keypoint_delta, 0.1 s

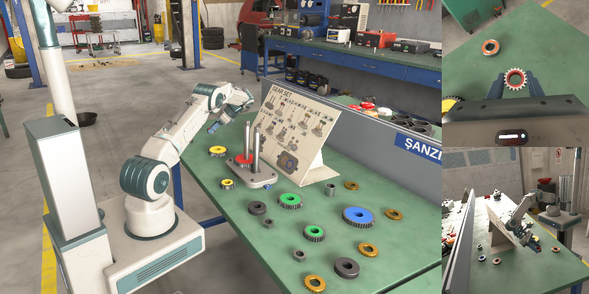R -55 595 1456, -69 71 15, 21 0 98, 41. Base. Camera 644, -1 43 90, 100 2 0

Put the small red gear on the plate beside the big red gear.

R512452468501500521503500498 B500500500
